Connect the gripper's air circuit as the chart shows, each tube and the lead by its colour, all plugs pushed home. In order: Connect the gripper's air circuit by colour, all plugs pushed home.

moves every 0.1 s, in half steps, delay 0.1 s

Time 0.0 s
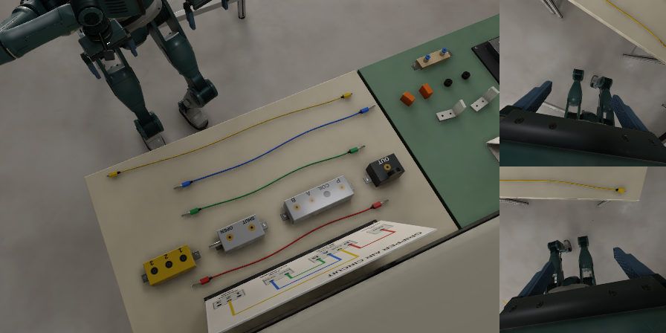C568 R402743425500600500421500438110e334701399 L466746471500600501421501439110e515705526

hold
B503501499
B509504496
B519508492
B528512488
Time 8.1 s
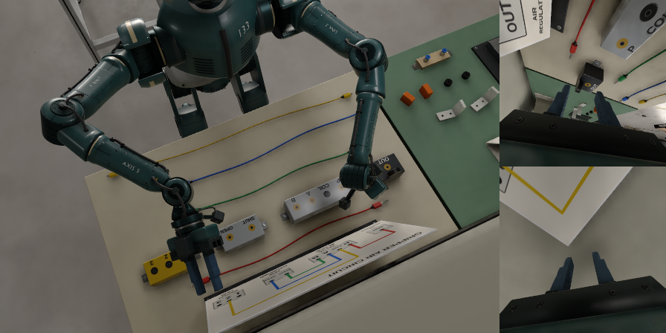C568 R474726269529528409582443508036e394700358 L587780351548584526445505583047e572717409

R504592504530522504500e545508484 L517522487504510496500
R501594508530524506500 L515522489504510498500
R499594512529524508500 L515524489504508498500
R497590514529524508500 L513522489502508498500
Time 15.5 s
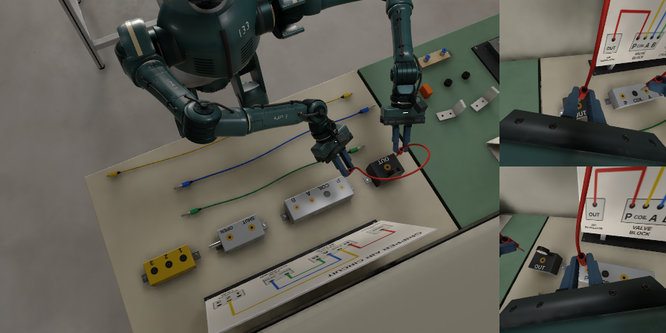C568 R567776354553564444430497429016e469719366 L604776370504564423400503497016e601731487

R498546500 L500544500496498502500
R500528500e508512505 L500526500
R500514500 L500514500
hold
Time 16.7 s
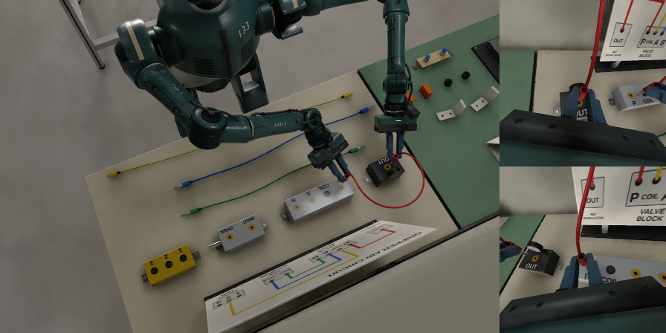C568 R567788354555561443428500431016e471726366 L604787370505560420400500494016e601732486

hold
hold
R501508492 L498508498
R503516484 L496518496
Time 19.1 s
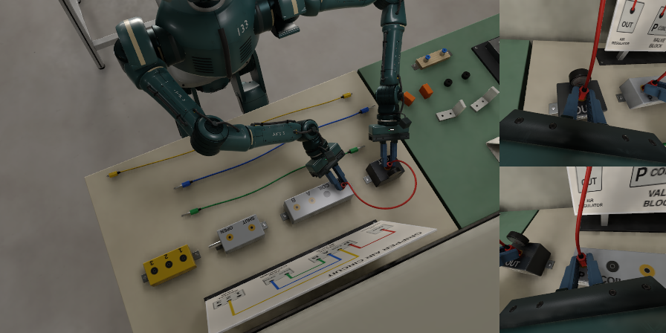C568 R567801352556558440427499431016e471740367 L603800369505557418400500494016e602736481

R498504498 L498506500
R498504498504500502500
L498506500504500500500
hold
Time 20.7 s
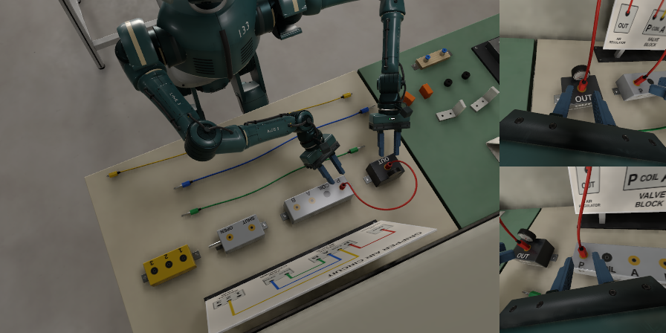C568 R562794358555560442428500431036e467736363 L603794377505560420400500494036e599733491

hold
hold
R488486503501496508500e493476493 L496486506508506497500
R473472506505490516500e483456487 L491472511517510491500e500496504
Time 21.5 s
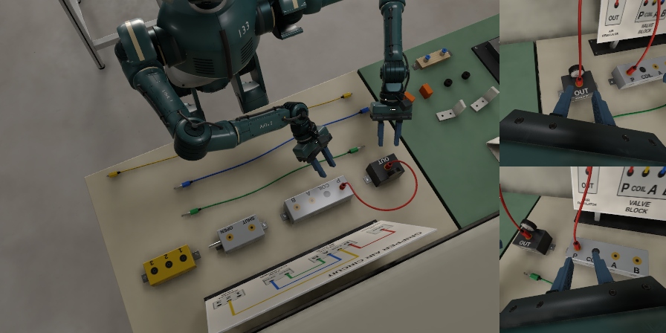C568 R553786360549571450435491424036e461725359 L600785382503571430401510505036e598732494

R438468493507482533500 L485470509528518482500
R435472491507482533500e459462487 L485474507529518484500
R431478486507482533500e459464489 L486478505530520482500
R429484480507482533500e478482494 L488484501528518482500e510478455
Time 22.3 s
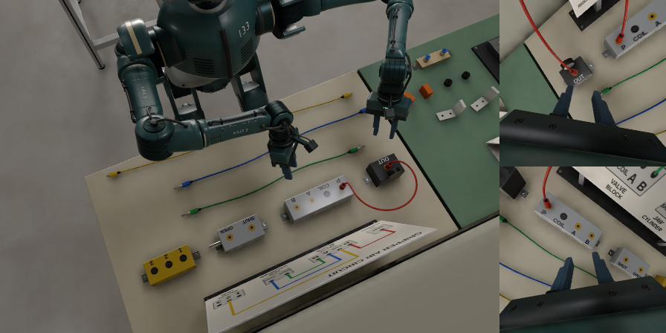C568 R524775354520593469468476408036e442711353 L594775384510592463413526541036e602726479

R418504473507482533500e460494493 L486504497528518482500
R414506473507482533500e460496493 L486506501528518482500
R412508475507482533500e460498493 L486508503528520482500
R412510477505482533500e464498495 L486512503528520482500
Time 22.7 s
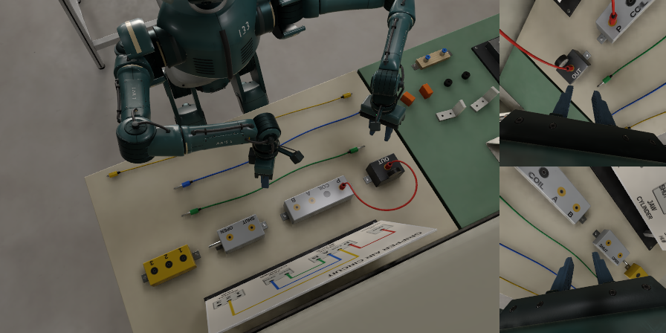C568 R505776349500597476487476404036e432710351 L592776384519597482424526559036e602722467

R410512477505482533500e464498497 L486516505528518482500
R406516476507482533500 L485518507528518482500
R403520478507482533500 L483520509528518482500
R403524480505482533500 L483524509528520482500
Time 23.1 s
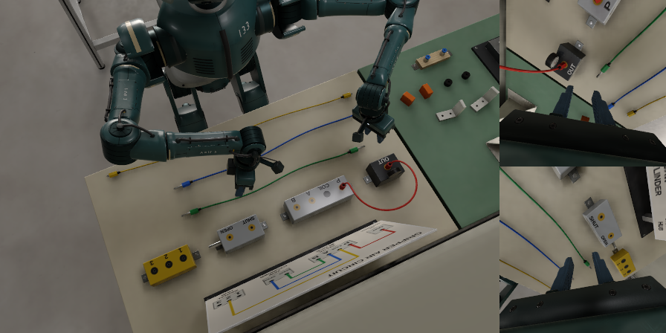C568 R485779344480596480506480402036e423710350 L589779385530595498437521575036e601719455

R405530482505482533500 L483532509528520482500
R409536483507484533500e474508498 L483540511527518484500
R415548483505484533500 L485552511527518484500
R425558486505482533500 L487560509527518484500
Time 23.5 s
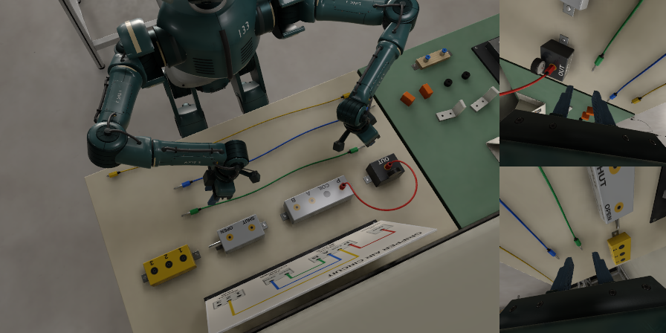C568 R464785340460590481523489403036e415712349 L585786388544589512451512586036e598719444

R446562492506486527500 L492564505523516486500
R468558495505490518500 L496558504515512489500
R486544499501494510500 L498544504508506495500
R496526500500496506500 L498526502504502498500
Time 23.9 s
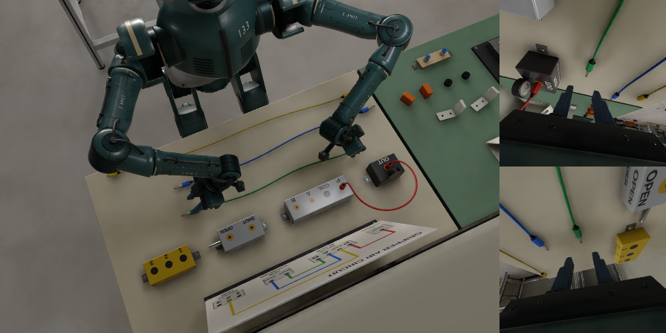C568 R451798338445581479535499406036e416719348 L583799389555581521462501593036e594725433

R498512500 L500514500502502498500
R500504500
hold
hold
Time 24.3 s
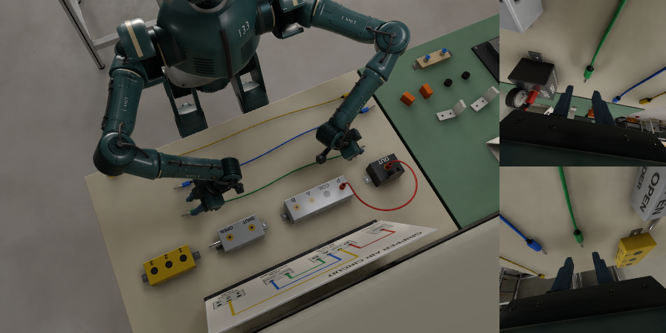C568 R451802338443579478536500407036e418721347 L583803389557580522464500593036e593727431

R502518502 L498518504
R502538502500498498500 L498536506
R502546502e512518499 L500544506500502502500e499516492
R500540502 L500542504
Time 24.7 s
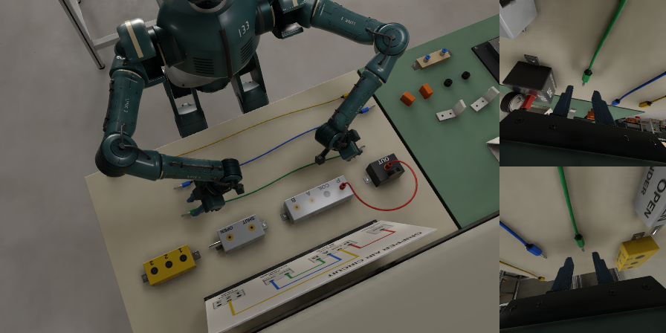C568 R451806338444580478537500407036e418723347 L583807390556580522464500593036e593729431

R500532502 L500534504
R500524500 L498524502
R500516500 L498516500
R500510500 L500510500
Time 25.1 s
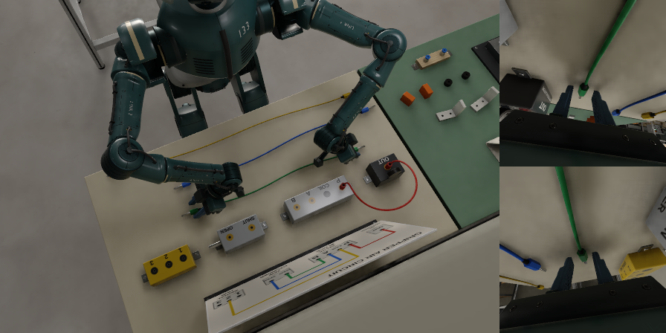C568 R451813338444580478537500407036e421727347 L583814391556580521465500594036e592732430

R500506500
hold
hold
R500500500500500500464 L500504500500500500464
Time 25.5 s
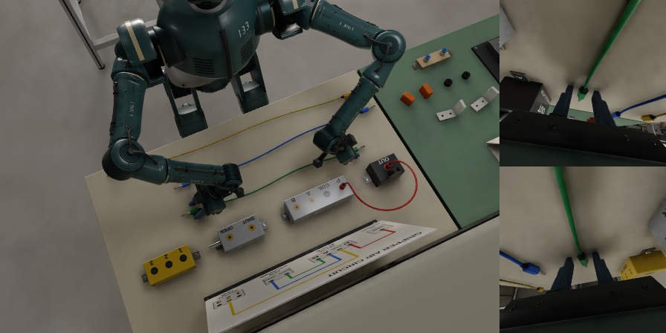C568 R451815338444580478537500407036e421728347 L582815391556580521465500594036e592732429

hold
L502504498498500500500
hold
hold
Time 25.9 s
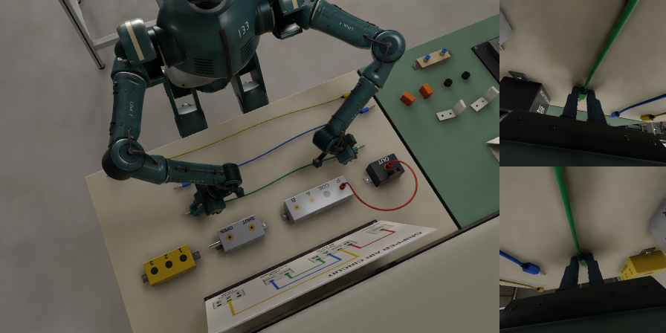C568 R451815338444580478537500407016e421728347 L582815391556580522464500593016e592732429

hold
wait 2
R502486498500502496500 L502488496496498502500
R504468498498504494500 L498470494494496504500
R506446496497506490500 L493446491490494505500
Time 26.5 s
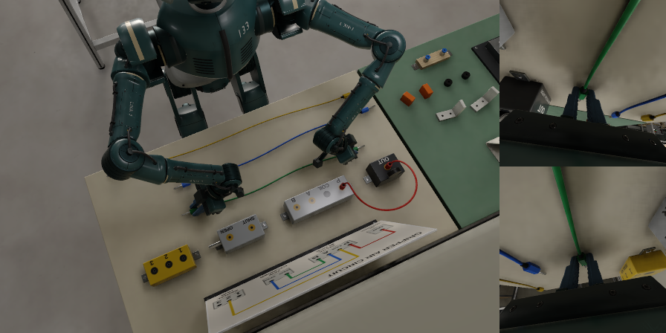C568 R451814338445581478537499407016e420727347 L582814391555581521464500593016e592732430

R510432497497508484500 L489430489487490509500
R516420495496512478500 L483416483481486513500e512458529
R521414492494516473500 L478410476477484514500e510456529
R523418490494518471500 L474416472475482516500
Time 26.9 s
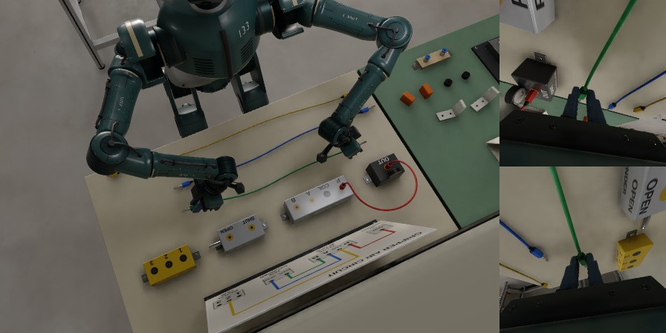C568 R454799337454586479530493405016e412719348 L580800388549586516457508590016e595725435

R527428490494518471500 L472426470474482518500
R529438488494518471500e467470513 L471436468474482518500
R531446488494518469500 L467446465475482516500
R531452486494516469500 L467452463475480516500
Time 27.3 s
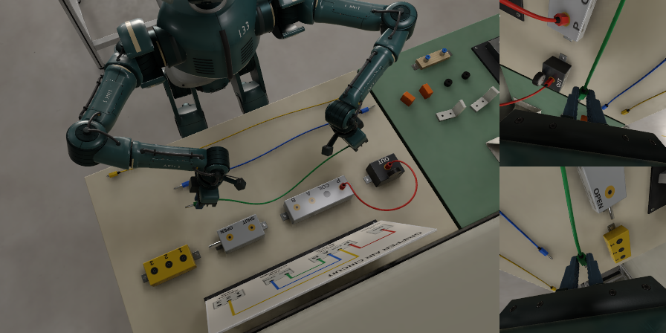C568 R459783335471594480514483402016e404712351 L574783381536593504444518581016e596719440

R531460486494516469500 L465458463474482518500
R533464487494518469500 L465464461472482518500
R533468489494518469500 L463468461472482518500
R535472489492518469500 L463470461475482516500e496490496
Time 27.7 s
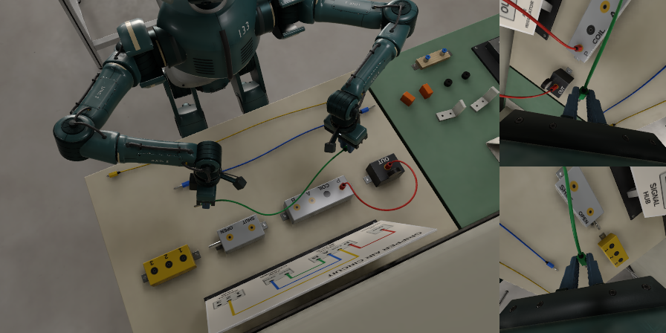C568 R466774332491597478497477403016e398710353 L566774373524597490430525567016e596717441

R535474487492518469500 L461474459475482516500e496490494
R535476487494516469500 L461478459472482518500
R537482487494516469500 L459482459472482518500
R539486487492518469500 L457484456473482516500
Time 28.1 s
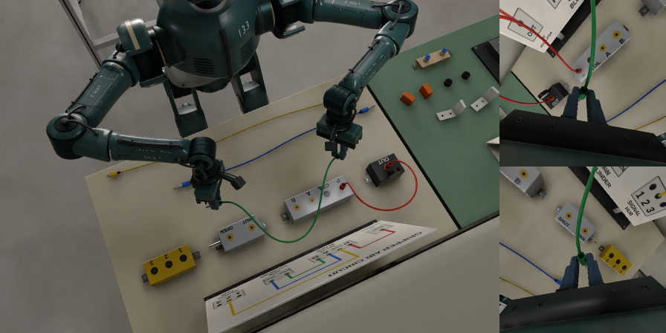C568 R474767330510596473478476406016e395710354 L558768364514595473418526551016e595716439

R539488485492518469500 L456486454473482516500
R539490485494518469500 L456490454472482518500
R539494485494516469500 L456494454472482518500
R541498487492516469500 L456498454472482518500e490508477
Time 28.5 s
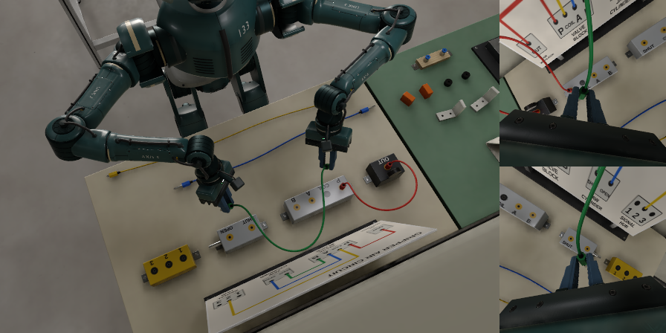C568 R483765326527590466460478411016e394712354 L548765355507589456409524534016e594717435

R539502487492518469500 L455502456475482516500e488506475
R537506487492518469500e504514496 L457504456475482516500
R537510487492518469500 L459510459473482516500
R535518489494518469500 L463518463472482518500
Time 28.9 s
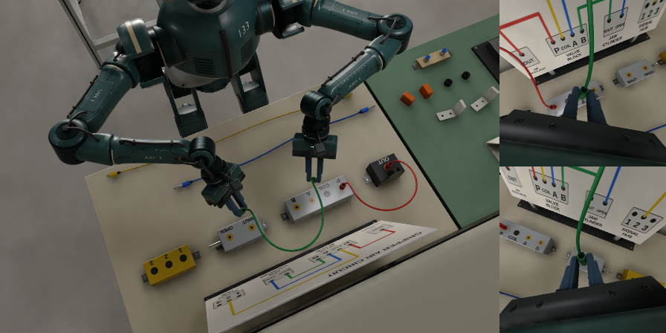C568 R491765323541580456444484419016e394715353 L538765345504580440403517516016e591720429

R529530490494516469500 L469530467472482518500
R517554493494516471500 L478554478475482516500
R506576496494514473500 L489576491477484514500
R502576498496510480500 L498576500483490509500
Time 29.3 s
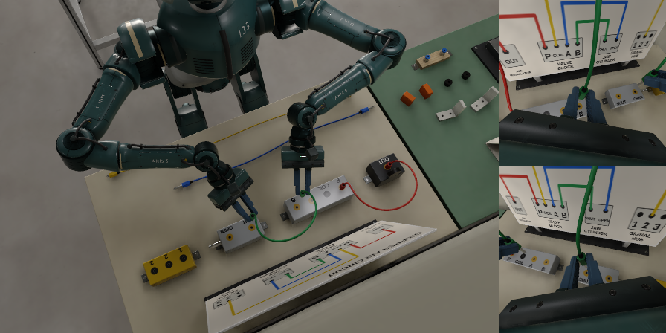C568 R497772321552567447432495427016e395724351 L531772338504567426400505500016e589729424

R500564500497506488500e500546500 L502562502490494505500e498546504
R498544500 L500542500e500522502
R500526500 L500528500
R500512500 L502514500
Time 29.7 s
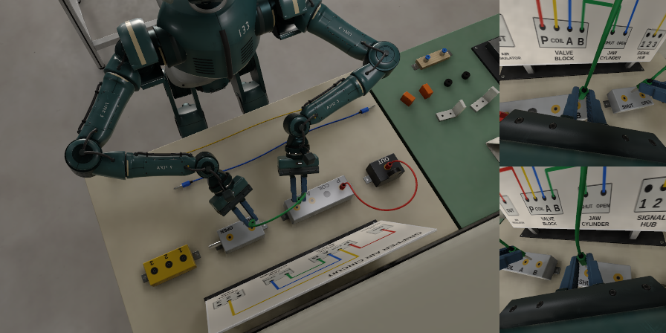C568 R497786321555560443428500431016e395735351 L531786338505560420400500494016e588740425

R500506500 L502506500
hold
hold
L500500500
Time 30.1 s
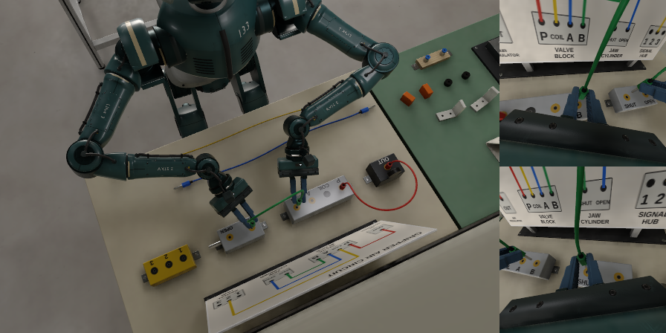C568 R497788321555560443428500431016e395736351 L531788338505560420400500494016e588741425

hold
hold
hold
hold
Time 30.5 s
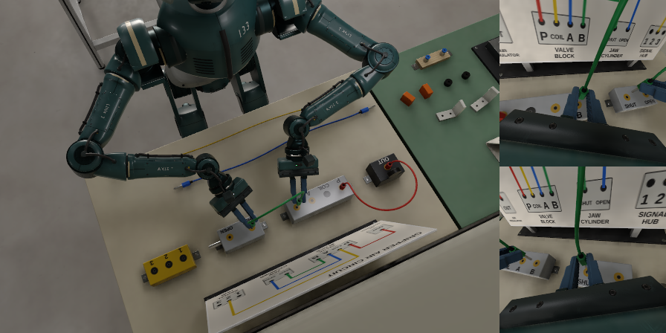C568 R497788321555561443428500431016e395736351 L531788338505560421400500494016e588741425

hold
hold
hold
R498510504 L500508504
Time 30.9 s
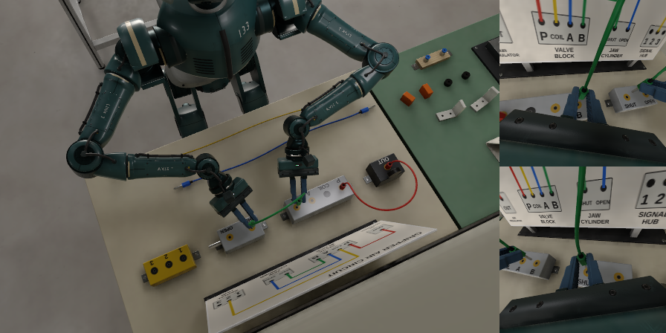C568 R497788321555561443428500431016e395736351 L531788338505560421400500494016e588741425

R495520508 L500516506
R496524506 L500520504
R500522502 L500522502
R500520500 L500520500
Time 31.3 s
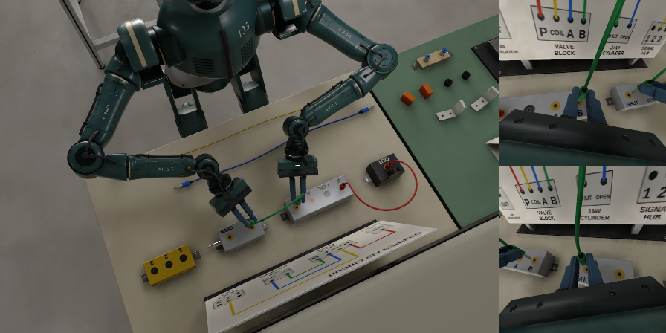C568 R497792322555561443428500431016e395738351 L531791339505560421400500494016e588743425

R500516500 L500516500
R500514500 L500512500
R500510500 L500510500
R500506500500502500500 L500508500
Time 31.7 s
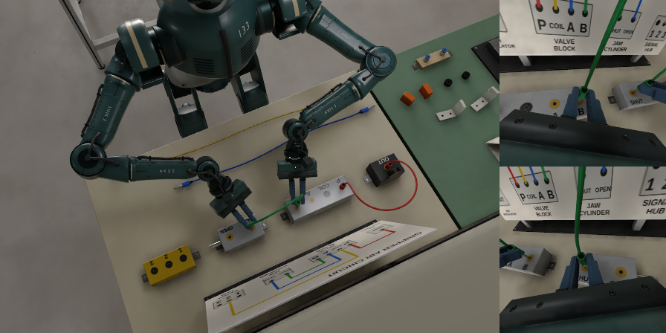C568 R497795322555561443428500431016e395741351 L531794338505560420400500494016e588745425

hold
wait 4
L498498502
hold
hold
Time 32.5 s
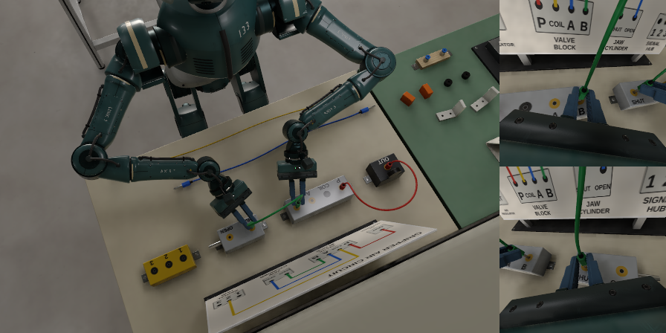C568 R497796322555561442427500431016e395741351 L531795338505560420400500494016e588746425

hold
R500514500 L500514502
R500526500 L500526502
R500532500 L500534500
R500542500 L500540500e494514498
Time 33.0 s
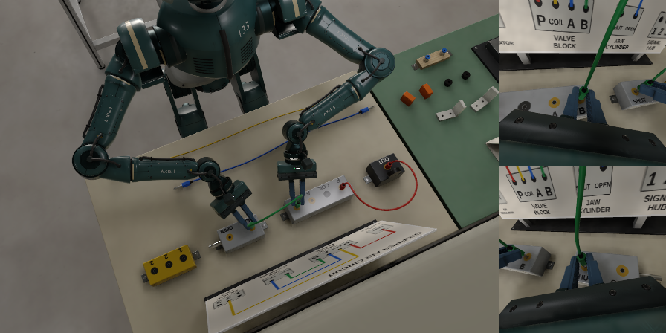C568 R497798322555560442427500431016e396743351 L531797339505560420400500494016e588747426

R500544500 L500542500
R500550500 L500550500
R500542500e508508499 L500542502
R498526500e508496497 L500528502
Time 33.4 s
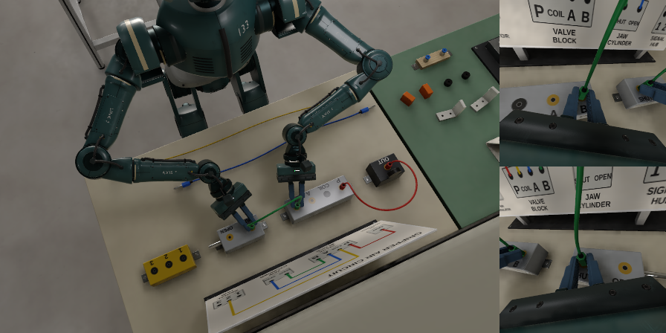C568 R497802322556558441427500431016e396747352 L531801338505558419400500494016e587750426

R498516500 L498518502
R498506500 L500506502
R500504500 L500504502
R500502500
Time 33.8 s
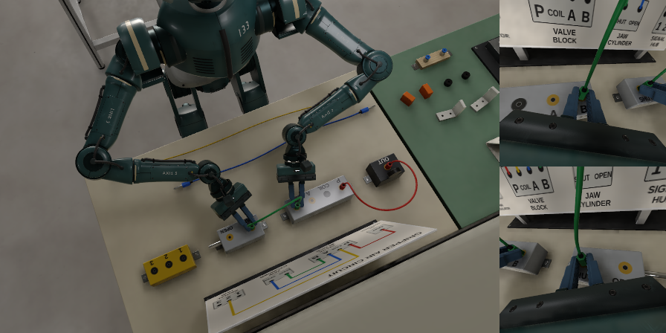C568 R497802322556559442428500431016e396745352 L531801338505559419400500494016e587750426

hold
hold
hold
hold
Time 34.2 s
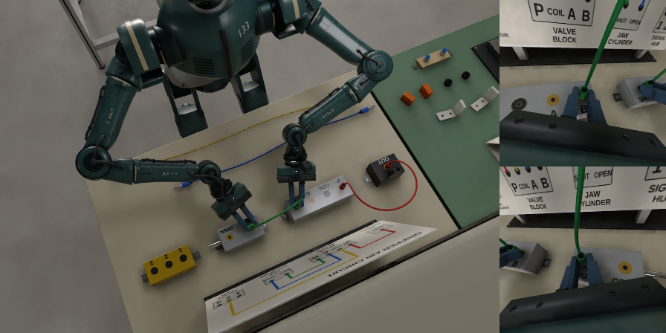C568 R497802322555560442428500431016e396745352 L531801338505560420400500494016e587749426

R498504502
hold
hold
R498504502502500500520 L498504502502500500520
hold
